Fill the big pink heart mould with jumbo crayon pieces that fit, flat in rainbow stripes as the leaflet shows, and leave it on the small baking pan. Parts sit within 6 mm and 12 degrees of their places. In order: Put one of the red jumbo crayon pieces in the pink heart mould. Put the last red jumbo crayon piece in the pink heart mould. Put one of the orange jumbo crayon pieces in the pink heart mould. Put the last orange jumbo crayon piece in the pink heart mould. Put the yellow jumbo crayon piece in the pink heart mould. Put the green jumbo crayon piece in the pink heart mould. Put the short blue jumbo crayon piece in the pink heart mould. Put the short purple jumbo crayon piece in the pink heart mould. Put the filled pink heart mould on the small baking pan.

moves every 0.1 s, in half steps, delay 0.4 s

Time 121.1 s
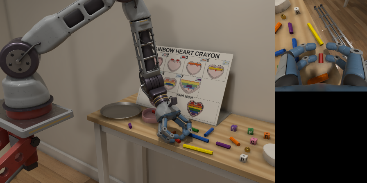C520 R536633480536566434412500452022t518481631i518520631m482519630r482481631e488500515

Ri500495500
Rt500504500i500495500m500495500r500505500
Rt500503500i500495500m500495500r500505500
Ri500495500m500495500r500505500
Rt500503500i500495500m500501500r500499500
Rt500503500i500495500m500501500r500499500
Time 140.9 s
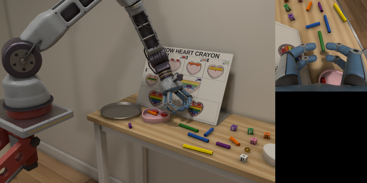C520 R545621516533579448416500446022t518481631i518519631m482519631r482481631e476491530

R586506419506518500500
R585508418507518501500
R581514422510518504500
R568522435511516503500
R552524451510512501500
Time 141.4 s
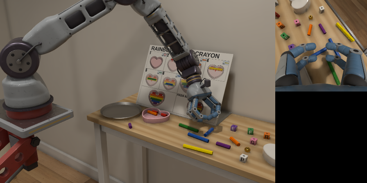C520 R566622495523578442407500463022t518481631i518519631m482519631r482481631e488502517

R531522472
R513516487501502499500
R504510499
R500508500
hold
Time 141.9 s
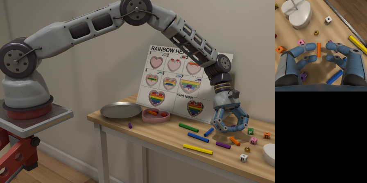C520 R583627479512584447403499476022t518481631i518519631m482519631r482481631e498518505

R500502500
hold
hold
R503506500
R507514501
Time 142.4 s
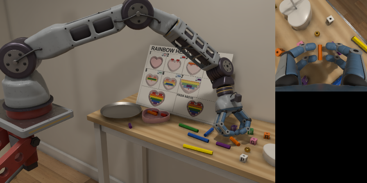C520 R584629478513584447403500476022t518481631i518519631m482519631r482481631e499521504

R506516500
R503512500
R500514500
R500516500
R500512500
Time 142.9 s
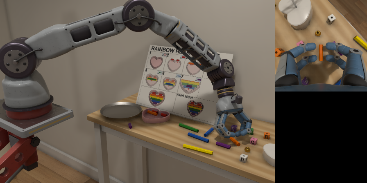C520 R585631478513584447403500476022t518481631i518519631m482519631r482481631e500524504

R500508500
hold
hold
hold
R500502500
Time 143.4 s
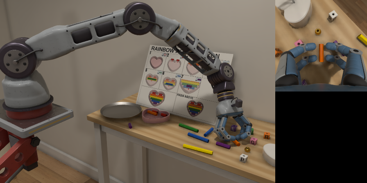C520 R585634478513584447403500476022t518481631i518519631m482519631r482481631e501526504

R500506500
hold
R500500500
hold
Rm500499501r500500501
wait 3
Rt500503500i500497500m500497500r500503500
R500500500500502500500t500505500i500495500m500495500r500505500
Rt500505500i500495500m500495500r500505500
Rt500504500i500495500m500495500r500505500
Rt500503500i500495500m500495500r500505500
Rt500503500i500495500m500498500r500505500
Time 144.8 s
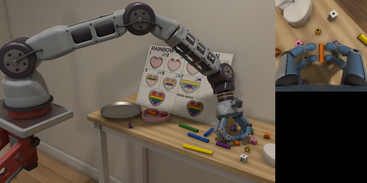C520 R585634478513584447403500476021t518481631i518518631m482518631r482481631e501526504

Rt500504500i500495500m500500499r500500499
Rt500504499i500495500m500500499r500499499
Rt500504499i500495500r500499499
Rt500504500i500496500
Rt500504500
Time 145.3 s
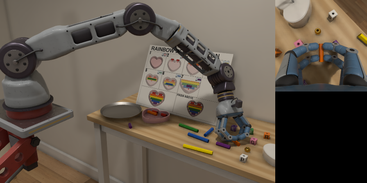C520 R585634478513584447403500477007t518488631i518511631m482513631r482487631e501526504

Rt500502500i500499499
R500498500t500500498i500496497m500496498r500504498
R500492500t500500498
R500482500t500501498i500495497m500496498
R500470500t500502499i500496498m500497499r500503499
R500468500
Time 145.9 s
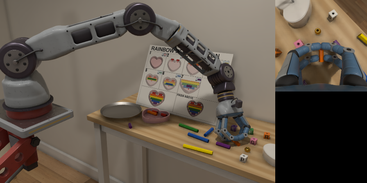C520 R585634478513584447403500477000t518493631i518506632m482514631r482486631e501526504

R500480500
hold
hold
R493490507500498500500
R482480518499494499500
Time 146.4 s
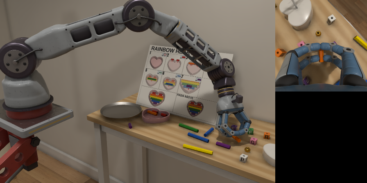C520 R585629478513584447403500477000t518492630i518505630m482512630r482487630e500522504

R460466540497488500500
R439464558497482500500
R424466571497480500500t500501499
R418478576500478500500
R414488581506476503500
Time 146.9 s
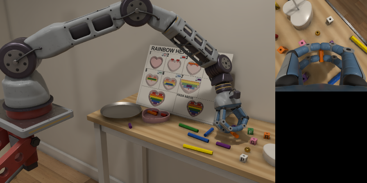C520 R583626481515583447403500474000t518492630i518505630m482512630r482487630e498519505

R412494579508476506500
R414500581511476508500
R415502579516478510500
R415504579518478513500i500497499
R416506578521476516500
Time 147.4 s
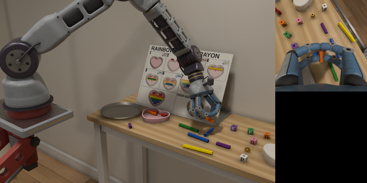C520 R563619499525584451410500456000t518492630i518505630m482512630r482487630e487499514

R419508578524476518500
R424508573525478523500
R433512566524482521500i500498498
R446514554521484518500
R466514534514490514500t500501499
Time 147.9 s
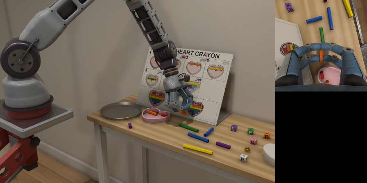C520 R539621522523593471423500436000t518492630i518505631m482512630r482487630e474484521

R484512516508496508500
R494510506
R499508501
hold
hold
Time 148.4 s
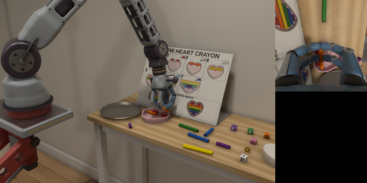C520 R527624534513598487431500428000t518492630i518505630m482512630r482488630e471482523

hold
hold
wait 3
R501508499
R500514497500502500500
R500522497
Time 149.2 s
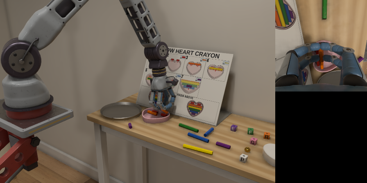C520 R526625534512599488431500428000t518492630i518505630m482512630r482488630e472483523

R500524500
R500522500
R500516500
hold
Rt500502499i500496498m500496498r500504498
Rt500504498i500493496m500493496r500507496
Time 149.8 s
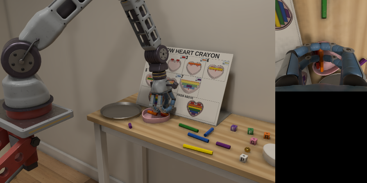C520 R526630534512599488430500428000t518492630i518505630m482512630r482488630e474486524

Rt500505498i500492496m500491496r500508496
Rt500506498i500492496m500492496
Rt500501499i500498498m500495497r500505497
Rt500494501i500508500m500501499r500498500
Rt500489502i500514501m500506500r500493501
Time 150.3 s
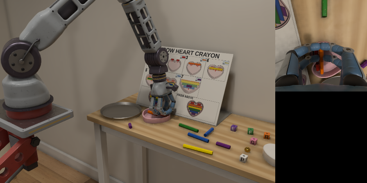C520 R526631534512599488430500428000t518492630i518504629m482512630r482488630e475487524

Rt500489502i500514501m500507500r500493501
Rt500494500
Rt500498499
Rm500501500
hold
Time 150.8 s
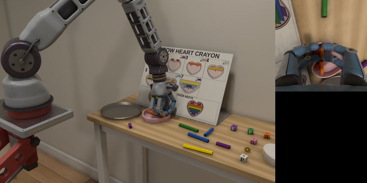C520 R526631534512599488430500428016t518483632i518515630m482516631r482483631e475487524

hold
hold
R500496500
R500492500
R500486500
R500484500
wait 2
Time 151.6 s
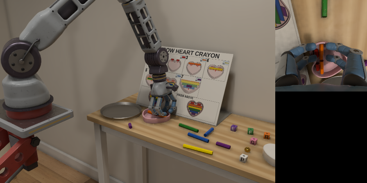C520 R526631534512599488430500428022t518481631i518519631m482519631r482481631e475487524

R500500500
hold
R501498499
R503494492497500497500
R506488483493498493500
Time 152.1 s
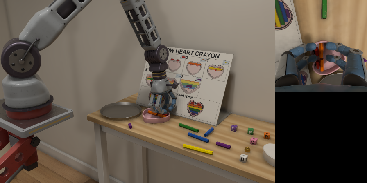C520 R526628534512599488430500428022t518481631i518519631m482519631r482481631e473485523

R510484465484496484500
R516482445479496479500
R520482435476494473500
R523486429476494473500
R524488422475492472500
R528490412473492470500
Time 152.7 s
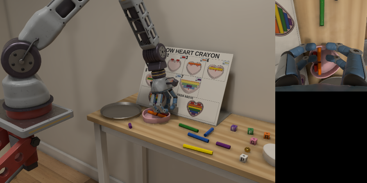C520 R528625528520596481432500427022t518481631i518519631m482519631r482481631e472483523

R531492407475492469500
R534496398476490470500
R533498394480490475500
R534502393483490477500
R535506391486490480500
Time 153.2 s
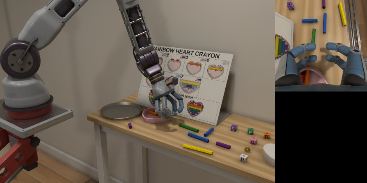C520 R537621505546581462437500423022t518481631i518519631m482519631r482481631e474483518

R534512393489490486500
R530518408493492490500
R524524428494492494500
R513524456
R507516479
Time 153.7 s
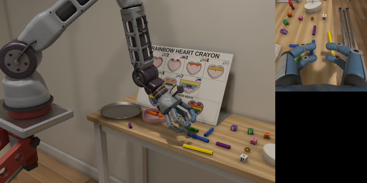C520 R546622478563565458444500417022t518481631i518519631m482519631r482481631e482489502

R501512496
R500510497
hold
hold
hold
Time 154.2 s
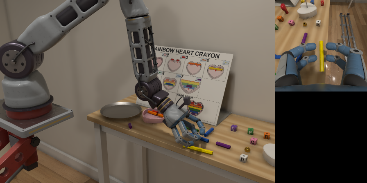C520 R550627467566563458447500415022t518481631i518519631m482519631r482481631e487495494

R500512500
R499522499
R499526499
R501518499
R503512500
R500508500
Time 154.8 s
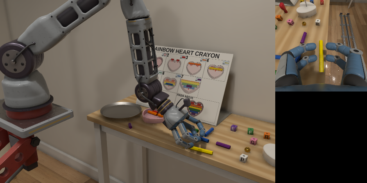C520 R550628467566563458447500415022t518481631i518519631m482519631r482481631e488496493

hold
hold
hold
Rt500504500i500496500m500496500r500504500
Rt500505500i500495500m500495500r500505500
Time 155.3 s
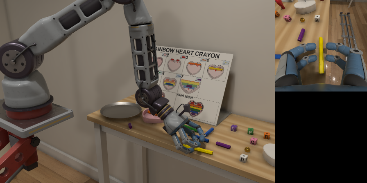C520 R550633467566562458447500415022t518481631i518519631m482519631r482481631e490500493

Rt500505500i500495500m500495500r500505500
Rt500503500i500495500m500495500r500505500
Rt500503500i500495500m500495500r500505500
Rt500503500i500495500m500495500r500502500
Rt500503500i500495500m500500499r500500499
Rt500504500i500495500r500500499
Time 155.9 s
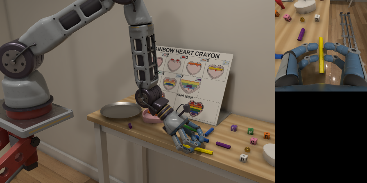C520 R550633467566563458447500415012t518486631i518514631m482514631r482486631e490500493

Rt500504500i500495500m500501499
Rt500504500i500496500
Rt500504500
Rt500500499i500498498m500498499r500502499
R500498500t500500498i500496497m500496498r500504498
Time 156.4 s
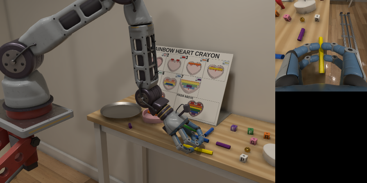C520 R550633467566563458447500415001t518491631i518508631m482514631r482486631e490500493

R500490500t500501498i500495497m500495498r500505498
R500480500i500496498
R500468500
R500470500m500497499r500503499
R500482500
hold
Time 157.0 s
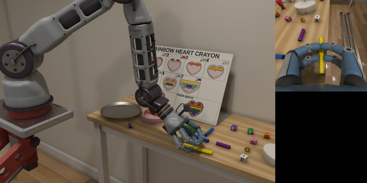C520 R550631467566563458447500415000t518492630i518505630m482513630r482487630e490500493

hold
R500498500
R497492508
R491482520
R480470545501502501500
R470464569503506503500
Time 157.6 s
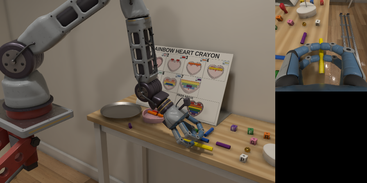C520 R550627467566563458447500415000t518492630i518505630m482512630r482488630e487495493

R463468588504508504500
R459478595503508506500t500501499
R456488600504508507500i500498499
R456492603504508507500
R455498602504508507500
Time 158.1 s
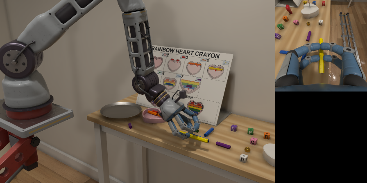C520 R546621475565564458445500416000t518492630i518505630m482512630r482488630e482489500

R455500602504506507500
R456502600506506506500
R457504602506508506500
R457508602503508506500
R459510598503508506500
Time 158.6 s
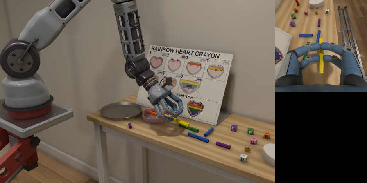C520 R534618501558568456440500420000t518492630i518505630m482512630r482488630e474484520

R463512582504506504500
R472514565504504504500
R483512540503502503500
R491510520501502501500
R497508506
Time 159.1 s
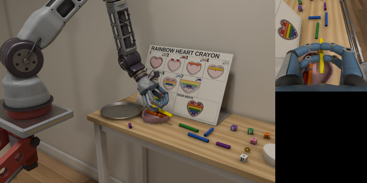C520 R523619526552572455435500424000t518492630i518505630m482512630r482488630e465484538

R499508501
R501504499
hold
hold
R500500500
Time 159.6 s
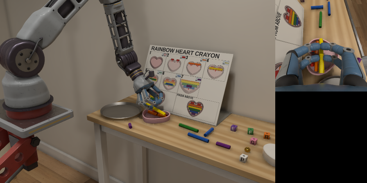C520 R518622536550574455433500426000t518492630i518505630m482512630r482488630e462487545

R500502500
R501508501
R501514501500502500500
R501520501
R500524500
R500522500
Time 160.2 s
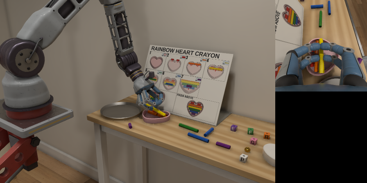C520 R518624536550574455433500426000t518492630i518505630m482512630r482488630e463487545

R500516500
hold
R500504500
hold
hold
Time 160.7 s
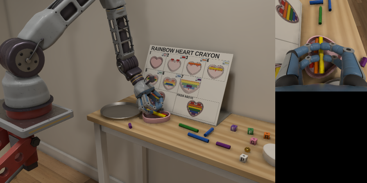C520 R519629536549574454432500427000t518492630i518505630m482512630r482488630e466492547

hold
Rt500499500i500501499m500499499r500501499
Rt500494500i500508500m500503500r500497500
Rt500489501i500514500m500506500r500494500
Ri500513501m500506501r500493501
Rt500494500
R500500500i500503500m500502500r500495500
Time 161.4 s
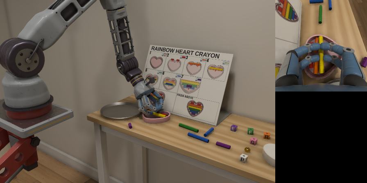C520 R519629536549574454432500426000t518491630i518506630m482512630r482488630e466492547

Rr500496501
hold
R500498500
R500494500t500501500
R500488500r500499500
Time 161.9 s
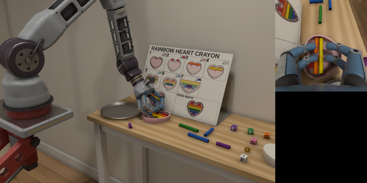C520 R519629536549574454432500426022t518481631i518519631m482518631r482482630e466492547

R500484500r500501499
R500486500
Rr500501500
hold
hold
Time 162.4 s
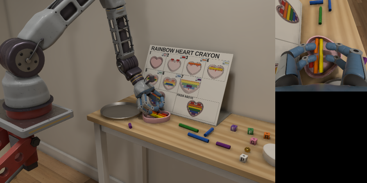C520 R518627536549574454432500427022t518481630i518519630m482519630r482480631e465490546

R507492493
R520484483499502499500
R540478463496502496500
R558478445493502493500
R572482431492502492500
R579490427490502490500
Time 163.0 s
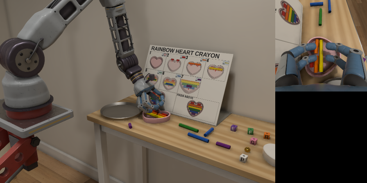C520 R519626536549574454432500426022t518481630i518519630m482519630r482481631e464489546

R579502427490504490500
R576510429492504489500
R562522441493502490500
R547528456494500494500
R525524477496500496500
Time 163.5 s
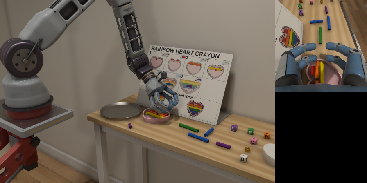C520 R534621522552569449431499428022t518481630i518519630m482519630r482481631e471490536

R511516492
R501512499
R500510497
hold
hold
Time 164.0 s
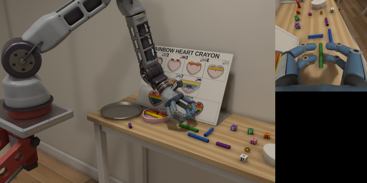C520 R549626508555562444429500429022t518481630i518519630m482519630r482481631e482499530

hold
R499512501
R499522504
R499526504
R499518501
R500514500
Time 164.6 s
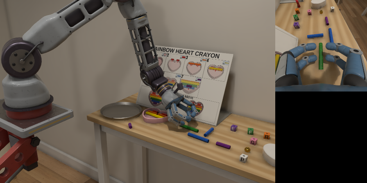C520 R549627508556562444429500429022t518481630i518519630m482519630r482481631e483500530

R500508500
hold
hold
Rt500501500i500499500m500498500r500502500
Rt500505500i500495500m500495500r500505500
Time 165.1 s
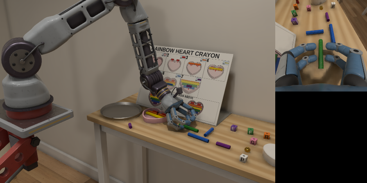C520 R549632509556562444429500429022t518481630i518519630m482519630r482481631e485504531

hold
Ri500495500m500495500r500505500
Rt500503500i500495500m500495500r500505500
Ri500495500m500495500r500505500
Rt500503500i500495500m500501500r500499500
Rt500503500i500495500m500501500r500499500
Rt500504500i500495500
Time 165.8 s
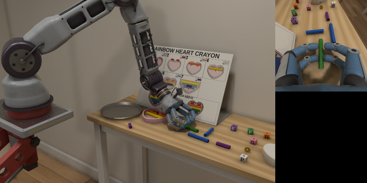C520 R548633509556562444429500429012t518486630i518514630m482514630r482485630e485504531

Rt500504500i500495500
Rt500504500
Rt500504500
Rt500500499i500498499m500499499r500501499
Rt500500498i500496497m500496498r500504498
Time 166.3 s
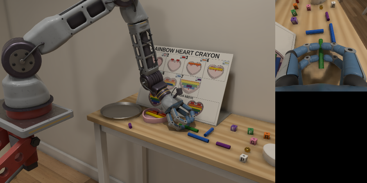C520 R548633509556562444429500429000t518491631i518507631m482513631r482486631e485504531

R500500500
R500494500t500502499i500496498m500496499r500504499
R500484500
R500472500
R500466500
R500476500
hold
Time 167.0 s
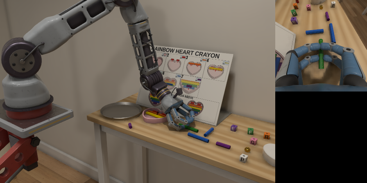C520 R548632509556562444429500429000t518492630i518505630m482513630r482486630e485504531

hold
hold
R496490504501500501500
R486478511503500503500
R465464527504500504500
